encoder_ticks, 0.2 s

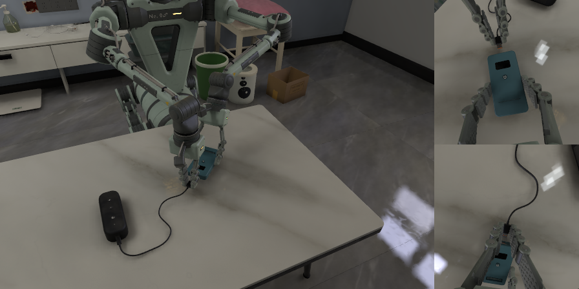R joints 94 11 -114 41 111 -78 72, 731 -131 52, 0 0 -100, -70 -71 0, 14. L joints 90 23 -104 89 77 -49 27, 645 -45 48, 35 -36 -87, -71 -71 0, 67. Torso joints 65. Camera 1332 -316 688, -71 32 -62, 40 92 2
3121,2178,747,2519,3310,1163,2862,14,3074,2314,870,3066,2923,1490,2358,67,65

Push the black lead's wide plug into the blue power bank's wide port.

3125,2185,746,2545,3309,1168,2879,0,3076,2316,869,3068,2923,1492,2359,57,64
